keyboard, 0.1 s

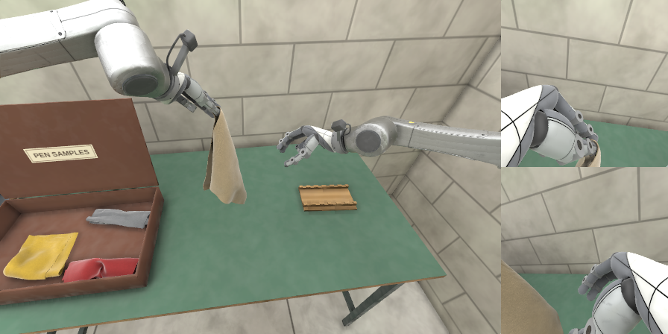R 102 418 493, -74 67 -9, -12 0 99, 49, tips 13 18 134, 25 84 135, 7 83 135, -11 43 71. L -91 273 494, 61 76 22, 45 -10 -89, 0, tips 17 -44 135, 26 -55 136, 5 -48 134, -11 -46 60. Base. Camera 1511, 0 69 73, 100 0 0

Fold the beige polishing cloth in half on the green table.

L> f1 s1 k1 q3 j1
